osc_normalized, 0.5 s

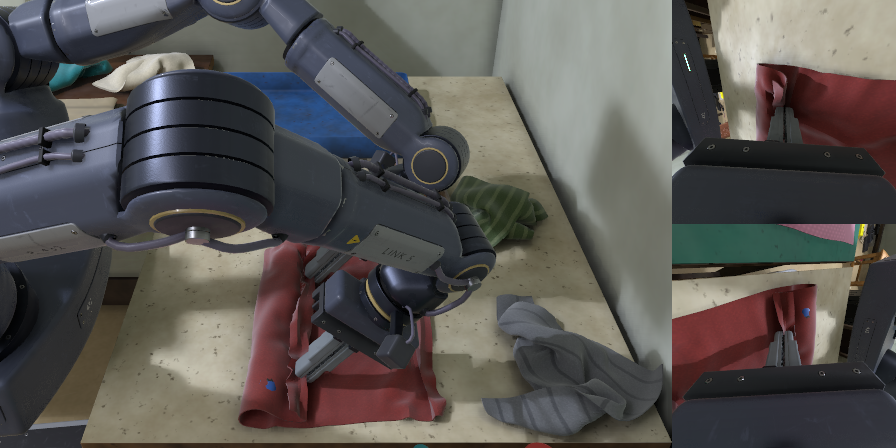R 429 -179 23, -63 8 -77, -76 9 64, 2. L 453 -12 25, -64 8 -77, 76 -9 -64, 2. Base. Camera 398 -712 611, 9 80 -59, 99 -11 0

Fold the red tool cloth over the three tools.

[-0.007, 0.003, -0.016, 0.003, 0.012, 0.001, 0.95, -0.001, 0.002, -0.017, 0.000, 0.000, 0.000, 0.94, 0.000, 0.000, 0.000]
